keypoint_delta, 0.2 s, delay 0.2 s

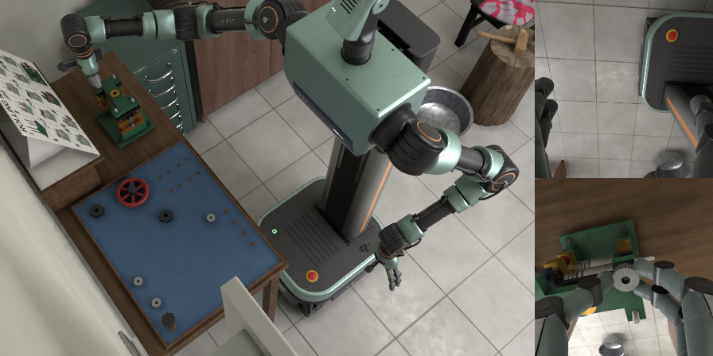R -490 1466 1079, 1 100 0, -48 0 88, 17, tips 0 -17 145, 12 17 146, -12 16 146. L 381 1732 592, 0 100 0, -62 0 79, 126, tips 0 75 145, 12 -74 147, -12 -74 147. Base. Camera 2446, 2 89 46, 100 -2 0

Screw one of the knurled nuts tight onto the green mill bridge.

R497500498470501504532500498t500500499i500500501m500499500 L500500500 B500500500
